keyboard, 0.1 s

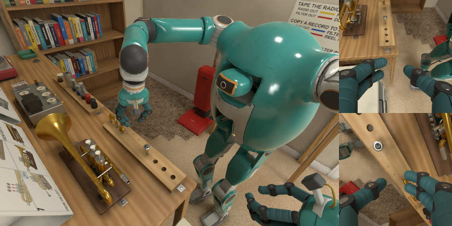R -99 417 466, -9 98 15, -95 -4 -31, 28, tips 0 -23 145, 12 22 147, -12 22 147. L 219 380 192, -46 64 62, 79 -1 61, 28, tips 0 21 146, 12 -21 147, -12 -26 147. Base. Camera 1397, 4 63 77, 100 -6 0

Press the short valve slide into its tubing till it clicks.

R> a5 f4 w8 i2 q4 j1 L> x1
